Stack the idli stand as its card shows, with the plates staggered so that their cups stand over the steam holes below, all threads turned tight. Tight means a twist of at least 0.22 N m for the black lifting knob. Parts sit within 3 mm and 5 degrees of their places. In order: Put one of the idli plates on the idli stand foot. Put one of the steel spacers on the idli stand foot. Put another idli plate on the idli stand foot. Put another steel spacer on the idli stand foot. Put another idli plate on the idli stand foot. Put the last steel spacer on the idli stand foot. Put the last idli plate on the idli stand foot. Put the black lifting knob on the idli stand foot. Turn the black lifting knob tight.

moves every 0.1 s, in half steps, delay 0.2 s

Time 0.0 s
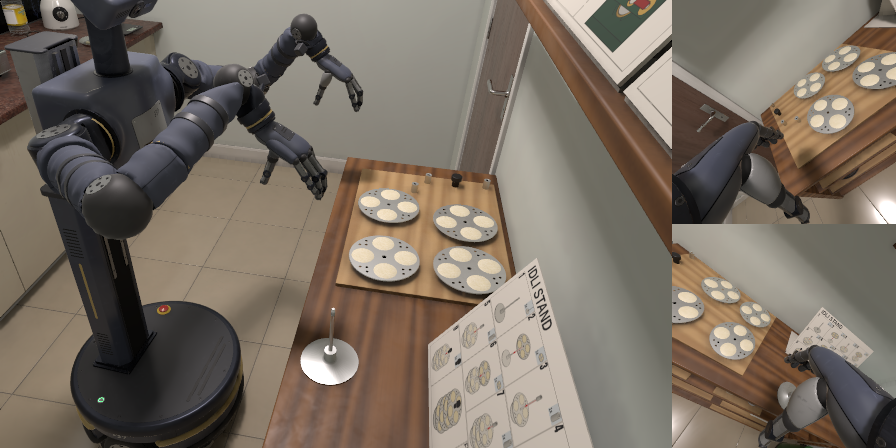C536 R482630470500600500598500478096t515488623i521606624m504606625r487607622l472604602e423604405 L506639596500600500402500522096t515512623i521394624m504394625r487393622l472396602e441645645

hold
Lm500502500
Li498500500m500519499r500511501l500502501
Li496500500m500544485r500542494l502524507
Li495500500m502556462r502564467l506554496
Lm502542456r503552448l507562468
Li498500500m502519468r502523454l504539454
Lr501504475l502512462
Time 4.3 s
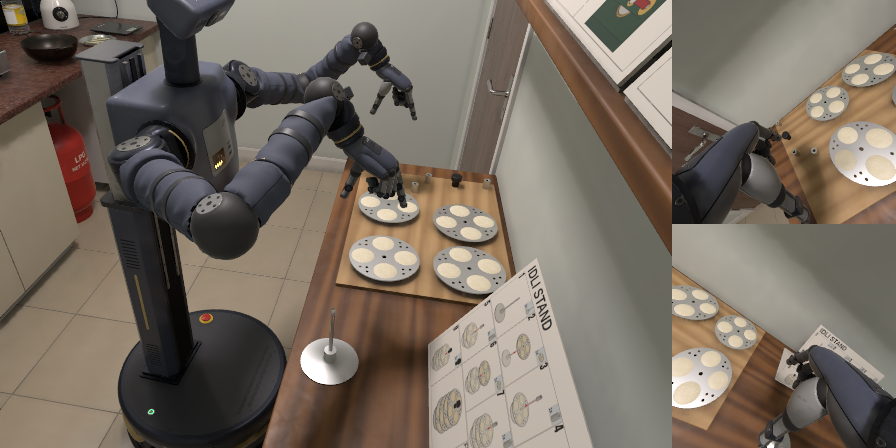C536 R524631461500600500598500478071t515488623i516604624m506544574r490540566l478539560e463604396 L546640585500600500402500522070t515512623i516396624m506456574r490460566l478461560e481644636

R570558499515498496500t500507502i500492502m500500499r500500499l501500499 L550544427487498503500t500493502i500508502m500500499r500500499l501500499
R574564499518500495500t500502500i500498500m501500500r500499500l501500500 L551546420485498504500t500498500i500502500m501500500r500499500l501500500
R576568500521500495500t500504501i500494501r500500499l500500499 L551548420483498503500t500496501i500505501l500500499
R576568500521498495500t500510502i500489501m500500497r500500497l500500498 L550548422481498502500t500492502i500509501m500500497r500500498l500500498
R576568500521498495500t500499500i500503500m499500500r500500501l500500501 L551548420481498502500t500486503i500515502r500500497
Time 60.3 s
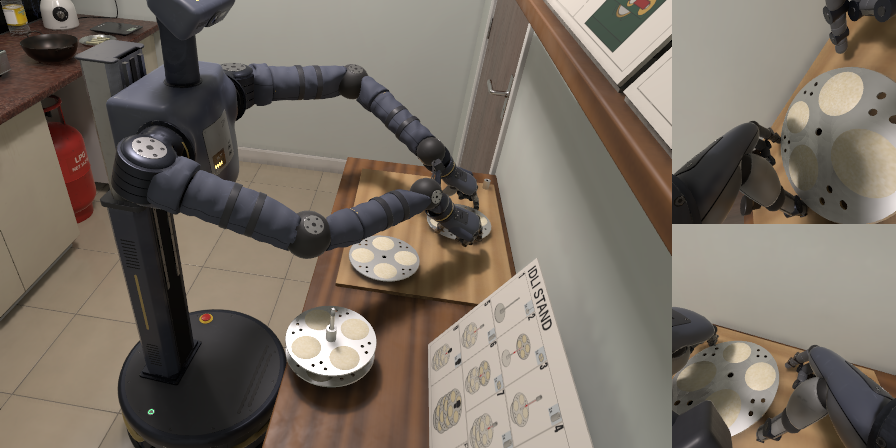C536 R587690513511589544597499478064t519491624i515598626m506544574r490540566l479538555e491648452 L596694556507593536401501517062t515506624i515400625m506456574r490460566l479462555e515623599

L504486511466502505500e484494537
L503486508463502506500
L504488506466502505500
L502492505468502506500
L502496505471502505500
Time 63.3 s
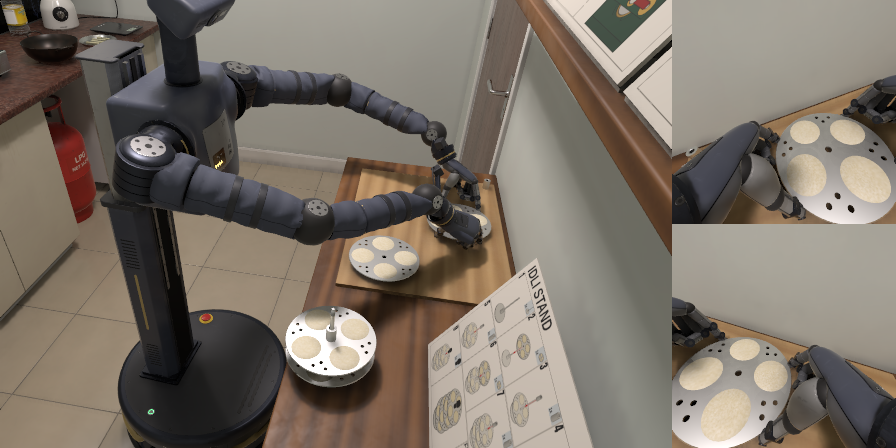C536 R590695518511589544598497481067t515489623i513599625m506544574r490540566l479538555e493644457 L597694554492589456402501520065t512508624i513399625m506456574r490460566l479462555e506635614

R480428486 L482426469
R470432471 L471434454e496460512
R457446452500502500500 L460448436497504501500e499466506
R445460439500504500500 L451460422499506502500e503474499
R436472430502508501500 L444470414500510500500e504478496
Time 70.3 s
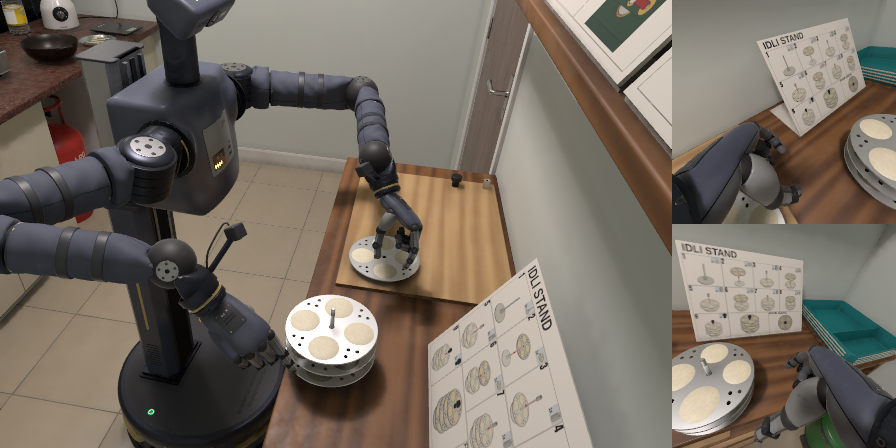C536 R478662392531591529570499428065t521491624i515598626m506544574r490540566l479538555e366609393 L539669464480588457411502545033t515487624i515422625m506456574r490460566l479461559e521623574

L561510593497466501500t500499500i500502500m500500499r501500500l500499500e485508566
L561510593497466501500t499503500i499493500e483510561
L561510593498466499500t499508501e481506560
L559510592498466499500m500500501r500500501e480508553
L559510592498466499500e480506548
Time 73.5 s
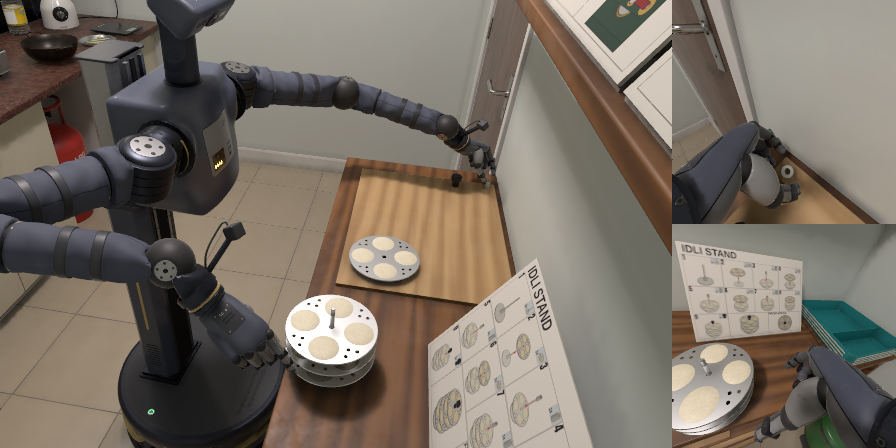C536 R478662392531591529570499428065t521491624i515598626m506544574r490540566l479538555e366608394 L625688589543583465437500423030t515484624i515421625m506456574r490460566l478460560e511635606

L497526501t500487500
L500518500t500489500i500511500
L498512499t500490500i501511500
Lt501497499i501503499r500500499
Lt501491497i502509497m500500497r500500497l501500498
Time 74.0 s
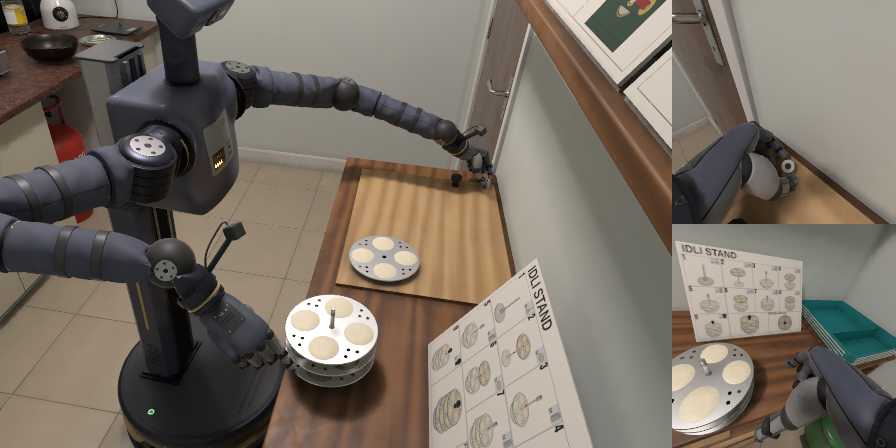C536 R478662392531591529570499429065t521491624i515598626m506544574r490540566l479538555e366608394 L625692589543583465437500423012t515472624i515433625m506457574r490460566l478460560e511636605

Lt501486495i502514495
Lt501485495i502515496m500500497r500500497l501500497
L500496500m500500497r500500497
L499482497t502485495m500500497l500500498
L496468491i502514495m500500497r500500497l500500498
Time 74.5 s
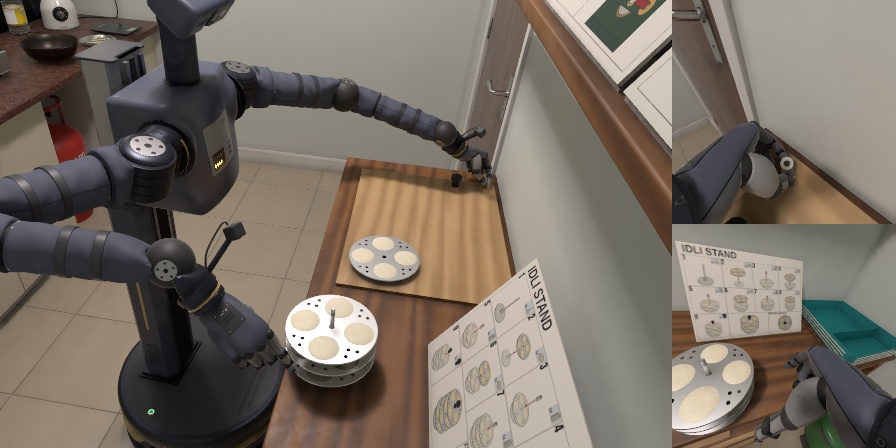C536 R478662392531591529570499429065t521491624i515598626m506544574r490540566l479538555e366608394 L624693589543583465437500423005t515467624i516438625m506456571r490460563l479460558e511636606

L479466470500502500500m500500497r500500497l500500498
L461470447500504500500
L449474428500508500500m500500497r500499497l500499498
L443476418500512500500e487484527
L440478414500518500500m500500497l500499498e488484523
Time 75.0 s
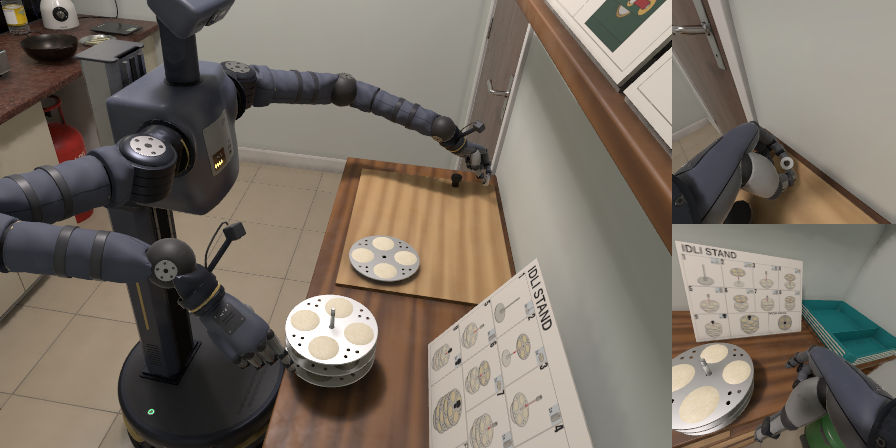C536 R478662392531591529570499429065t521491624i515598626m506544574r490540566l479538555e366608394 L620686583543583464436500423005t515467624i516438625m506456567r491460559l479460554e509633610

L440480414499524502500e491490518
L442480415499528502500m500499498r499499499l500499498e489492517
L442478413500530500500e495490511
L442478415500530500500e496490507
L440480414499530502500r500498499e498492504
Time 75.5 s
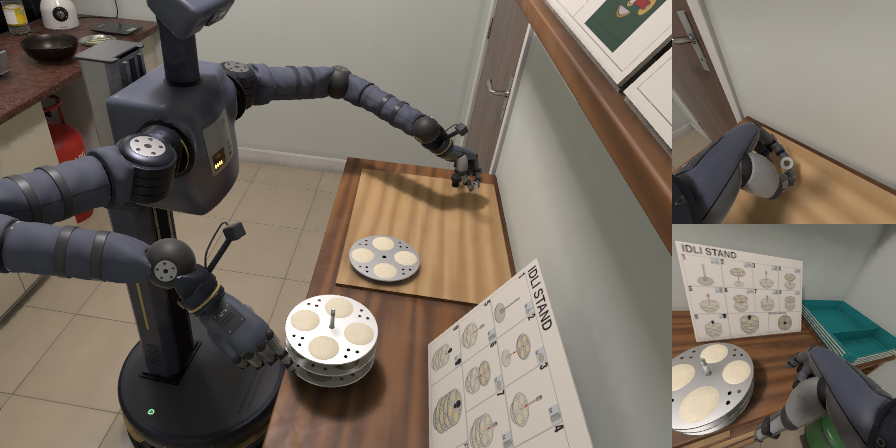C536 R478662392531591529570499429065t521491624i515598626m506544574r490540566l479538555e366608394 L604680560536583457423500436005t515467624i516438625m506456564r490459557l478459552e506630616

L442478413499530502500e504490496
L442478413500530500500
L442480413500530500500
L442480415499530502500
L442478415499530502500e513488482
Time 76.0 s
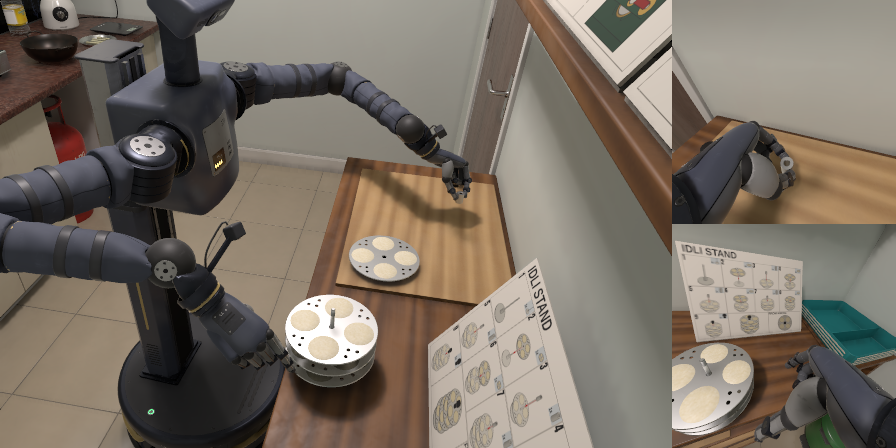C536 R478662392531591529570499429065t521491624i515598626m506544574r490540566l479538555e366608394 L590675540525583450410500456005t515467624i516438625m506455563r490457556l478458551e506628616

L442476413500530500500
L442478413500530500500
L442478413500530500500
L442478415500530500500e518488469
L442478413498530499500e520488459
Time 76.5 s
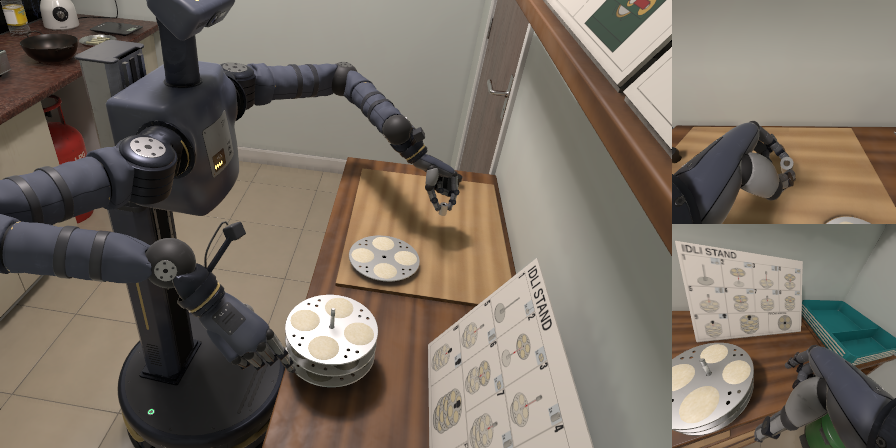C536 R478662392531591529570499429065t521491624i515598626m506544574r490540566l479538555e366609394 L572669514509583445401500485005t515467624i516438625m506455563r490457556l478458551e510626610

L442480413499530502500t503486496e520488459
L442480413499528502500e520488454
L442478413500528500500
L442476413500530500500
L442478415500530500500
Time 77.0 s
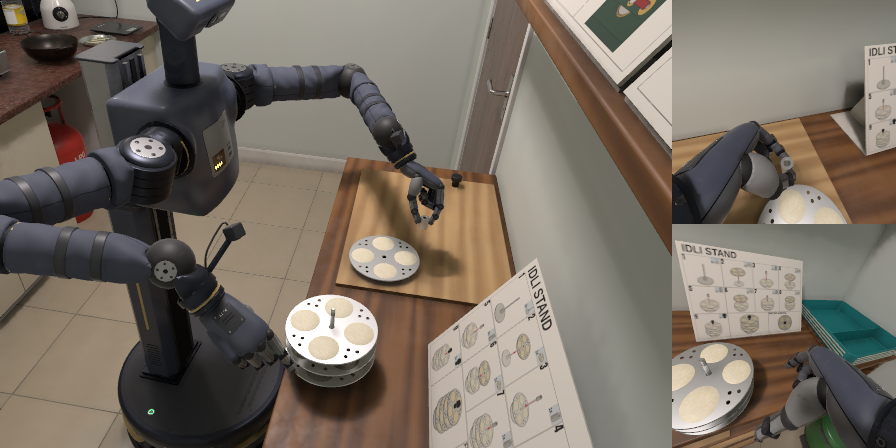C536 R478662392531591529570499428065t521491624i515598626m506544574r490540566l479538555e366609394 L556664491493583445401500512005t516467624i516438625m506455563r490457556l478458551e515623599

L442478413498530499500e516486436
L442478413498530499500
L442478413500528500500
L441478413500528500500
L442480411500528500500e503490426
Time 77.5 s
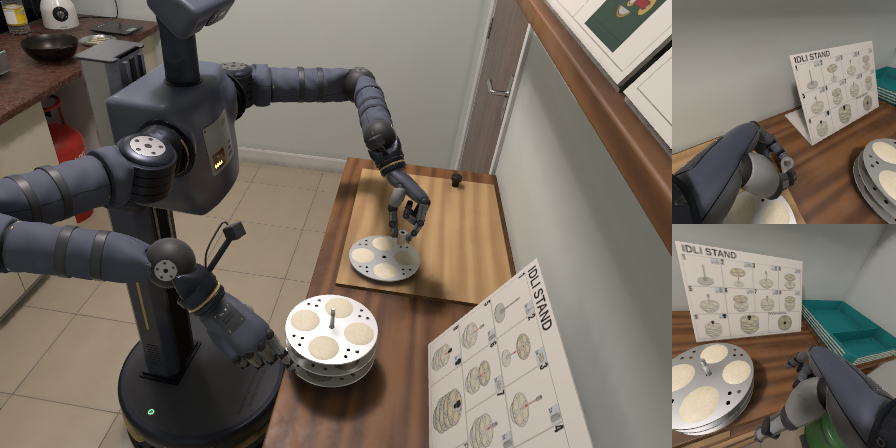C536 R478662392531591529570499428065t521491624i515598626m506544574r490540566l479538555e366608394 L542659470480583448407500536005t516467624i516438625m506455563r490457556l478458551e520620583

L442482413499526502500e501490422
Re500502500 L441484413499522502500e496490418
L441488413498516499500e492492418
L438494413498510499500e486496415
L439496412e480494410
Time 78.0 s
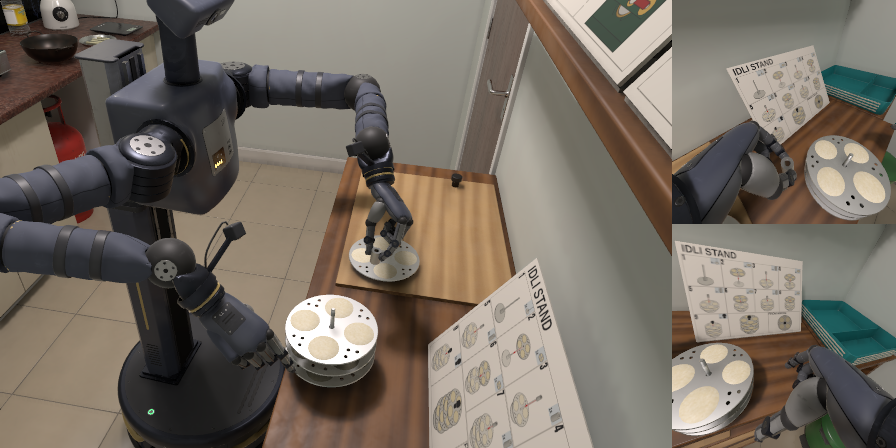C536 R478662392531591529570499428065t521491624i515598626m506544574r490540566l479538555e366608394 L524653445466583455420499559005t516467624i516438625m506455563r490457556l478458551e520618562

L441502417500502500500
L451510429
L462520446
L478526471
L492520489
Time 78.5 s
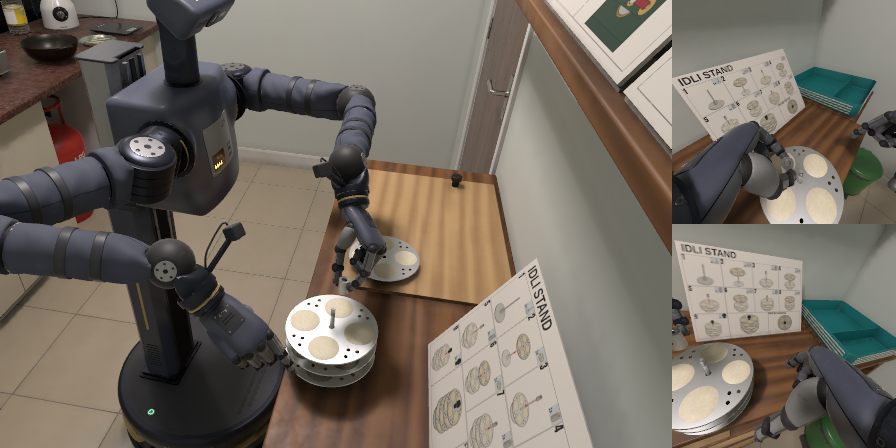C536 R478662391531591529570499428065t521491624i515598626m506544574r490540566l479538555e366609394 L508653422464583457423500564005t516467624i516438625m506455563r490457556l478458551e515617540

L498512499
hold
hold
hold
L499502502
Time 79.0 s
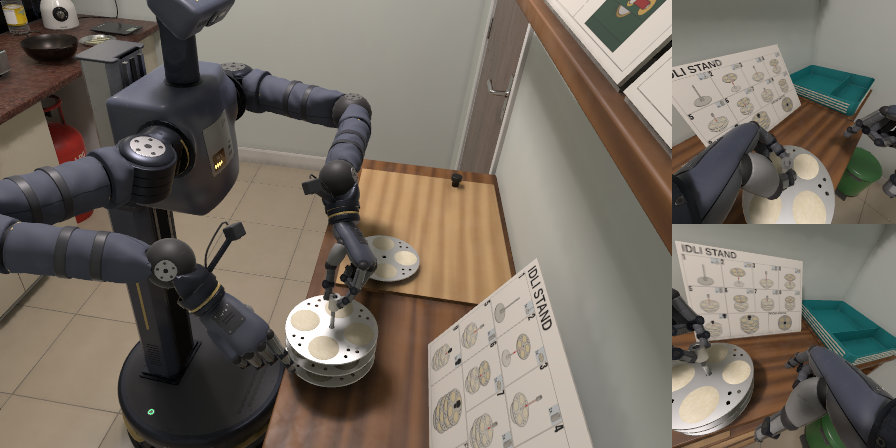C536 R478662392531591529570499429065t521491624i515598626m506544574r490540566l479538555e366609394 L505658418464583457423500564005t516467624i516438625m506455563r490457556l478458551e513620535

L498506504
L498510504
L499512502
L500518500
L500528500
L500542500e499516502
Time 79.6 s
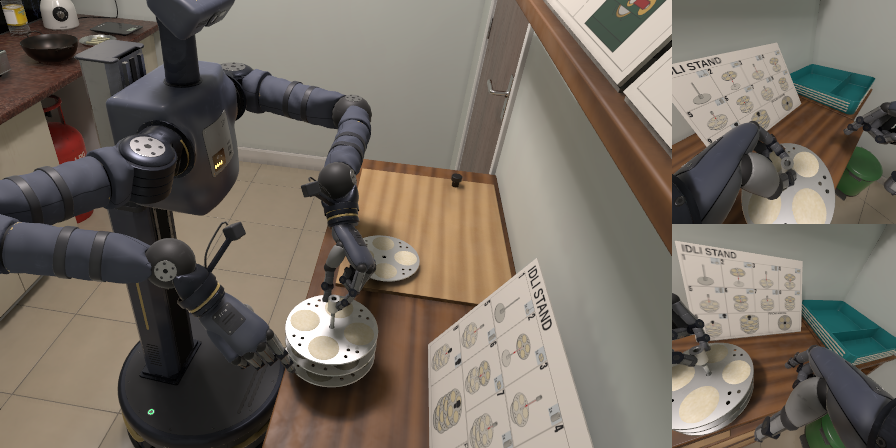C536 R478662392531591529570499428065t521491624i515598626m506544574r490540566l479538555e366609394 L505660419464583457423500564005t516467624i516438625m506455563r490457556l478458551e513621536

L499548502
L499540502
L500526500e497530501
L500510500
hold
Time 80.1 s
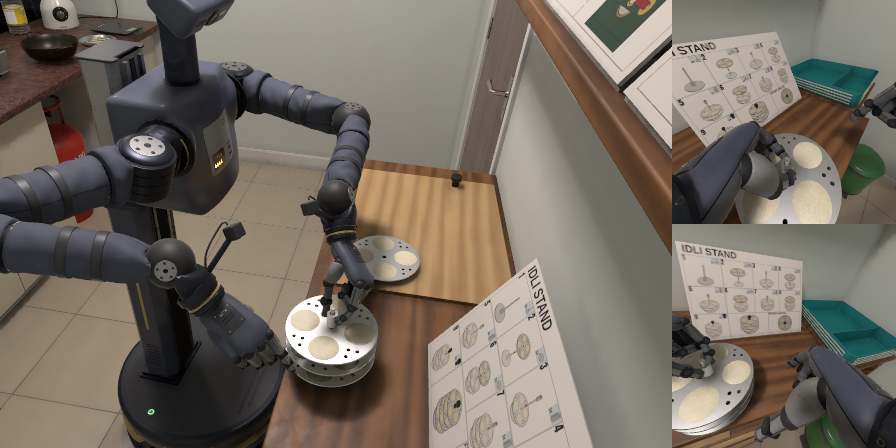C536 R478662392531591529570499429065t521491624i515598626m506544574r490540566l479538555e366608394 L505670419464583457423500564005t516467624i516438625m506455563r490457556l478458551e513626536

Lt500486495i502514495
hold
Rt494503501i500501500l500501505 Lt500489497i501511497
Rt494506502i500497501m500500499r500500499l500501504 Lt501496499i501504499
Rt494503500i500501499m500500501r500501500l500501504 Lt500501500i500499500
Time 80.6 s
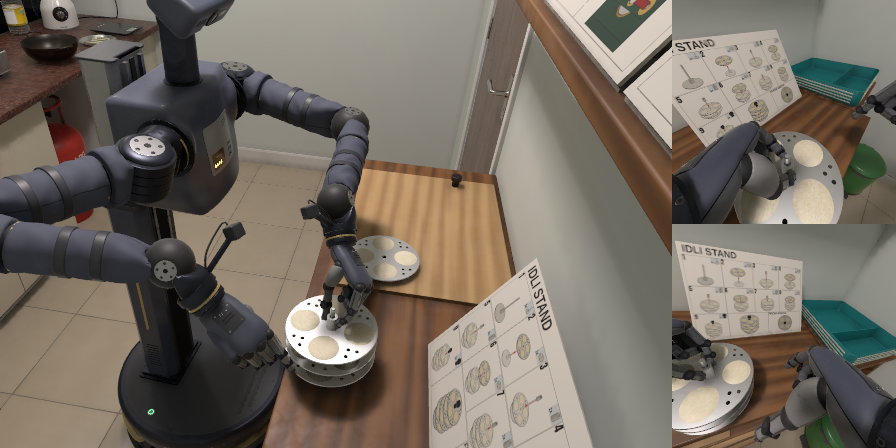C536 R478662392531591529570499429065t521491624i515598626m506544574r490540566l479538555e366608394 L505671418464583457423500564005t516467624i516438625m506455563r490457556l478458551e513629536

Rt498505501i500495501m500500499r500500499l500501501 Lt500502500i500498500
Rt500514502i501487501m500500497r500500498l500501498 Lt500503500i500497500
Rt501524503i501477502r500500497l501500497 Lt500504500i500496500
Rt500518501i501482501m500500497r500500497l501500497 Lt500513500i500488500m500501505r500502504l500501504
Rt499487497i499515498m500500503r500500502l500500502 Lt500521500i500480500m500502507r500501503l500501503
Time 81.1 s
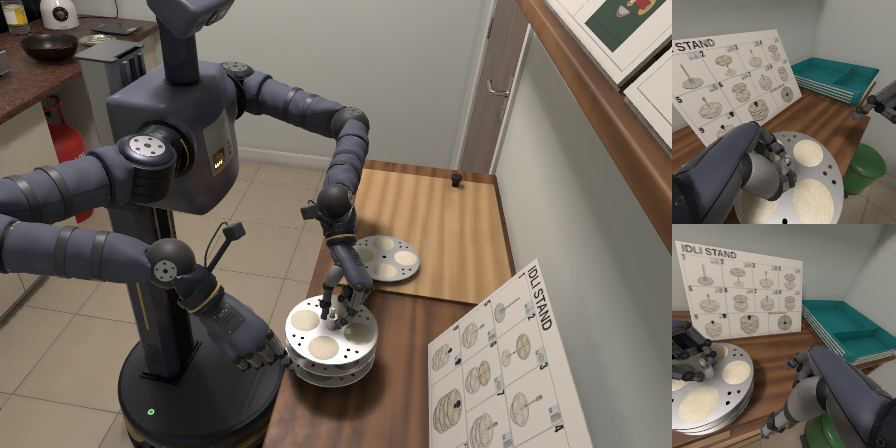C536 R478662392531591529570499429054t515499626i515593627m506544573r490540565l479539559e366608394 L505671419464583457423500564009t516470624i516436625m506455563r490457556l478458551e513629536

Rr500500502l500500502 Lt500526500i500474500m500502508r500502507l501502506
Rt500481497 Lt499525500i499477500m500500506r500501504l500501503
Rr500500501l500500501 Li499485500m500499504r500500504l500500503
Rl500500501 Lm500499503r500500502l500500502
Li500498500r500500502
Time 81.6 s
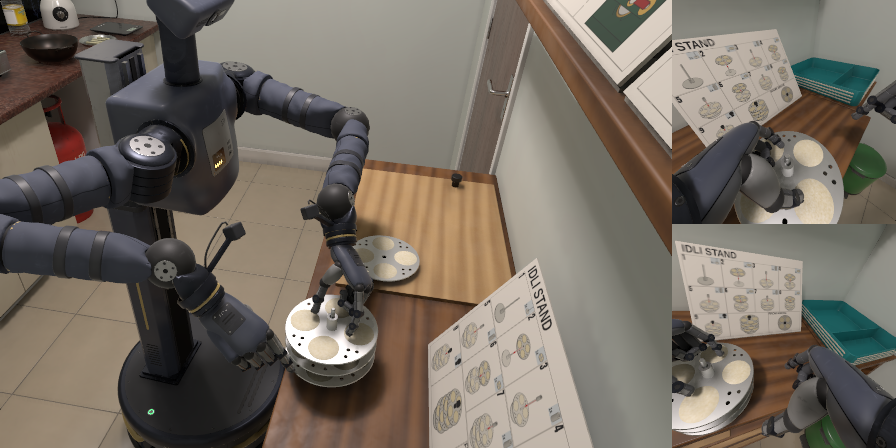C536 R478662392531591529570499429059t515497625i515598626m506544574r490540565l479539558e366608394 L505671419464583457423500564050t515497625i515408625m506457571r490459562l479460556e513629536

Lr500500502
R502498501 Lr500500502l501500501
R511492510 Lr500501501
R525482521500502500500 L502498501r500501501l500500501
R544472537500504500500 L504486504
R559466552500506500500 L509472513
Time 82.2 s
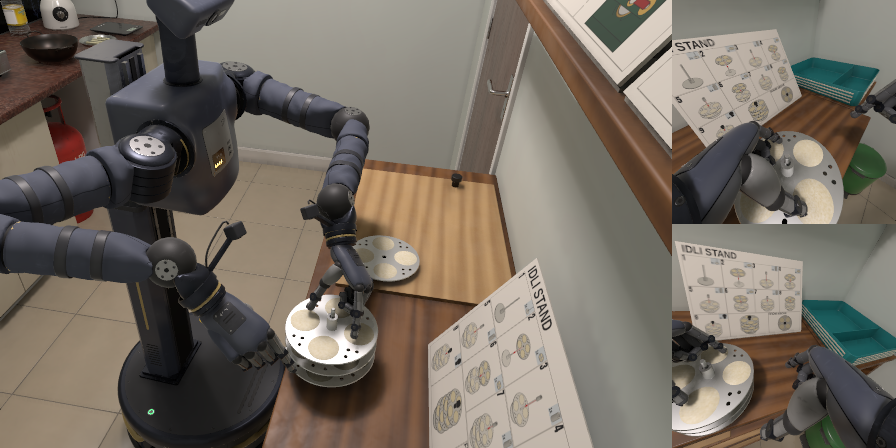C536 R479662392531591529570499428062t515494624i515599626m506544574r490540566l478539559e366609393 L505671418464583457423500564062t515506624i515401625m506456574r490459566l479460559e513629536

R567466567500508500500 L522476536500502500500
R571470578501512498500 L540490560501504498500
R570480584501514498500 L553502578501510498500
R567490589500514500500 L559510587501518498500e524498588
R561504593500514500500 L562516591504520497500e518500589
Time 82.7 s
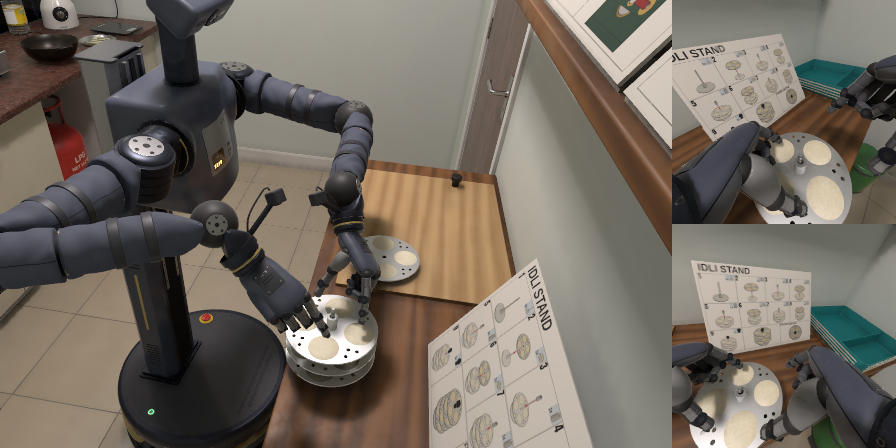C536 R494654407533590527565499424062t515494624i515599626m506544574r490540566l478539559e387615382 L510667425465583457423500564062t515506624i515401625m506456574r490460566l478460559e516627543

R553516596501514498500 L562518591504520496500e512506584
R546528596499514497500e657538516 L559522592502522496500e506516579
R539536597498516499500e656536533 L559522592502522496500
R532544598500516500500 L562522591503522495500
R524552599502514501500e632536559 L562522591504522496500
